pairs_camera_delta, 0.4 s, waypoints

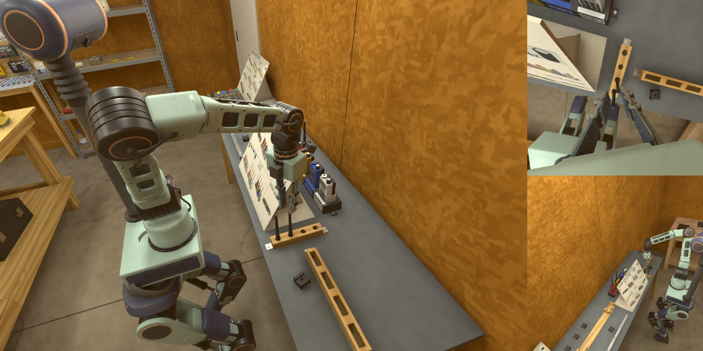R 72 85 822, 8 79 61, 72 38 -58, 26. Base. Camera 1590, -9 -79 -61

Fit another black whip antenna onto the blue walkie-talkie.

position x=+11 y=+35 z=+22 rotation rx=-0.2 ry=-0.9 rz=-1.7
